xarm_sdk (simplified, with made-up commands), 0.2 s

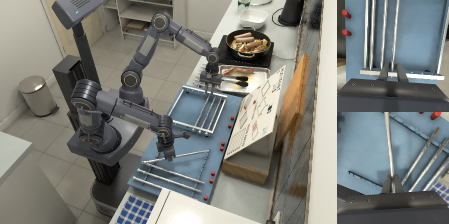R 438 -175 117, 5 4 -100, 55 -84 0, 9. L 483 288 120, 0 -21 -98, -100 1 0, 22. Base. Camera 744 -814 1164, -29 62 -73, 92 38 -5
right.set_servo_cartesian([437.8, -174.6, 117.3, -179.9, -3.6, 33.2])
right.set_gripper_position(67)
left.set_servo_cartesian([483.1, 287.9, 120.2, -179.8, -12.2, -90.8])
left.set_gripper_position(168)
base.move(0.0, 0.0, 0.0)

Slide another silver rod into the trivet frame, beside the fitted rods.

right.set_servo_cartesian([438.9, -173.6, 116.9, -180.3, -3.9, 43.3])
right.set_gripper_position(0)
left.set_servo_cartesian([471.8, 247.9, 129.8, -179.9, -12.2, -90.8])
base.move(0.1, -0.1, 0.0)
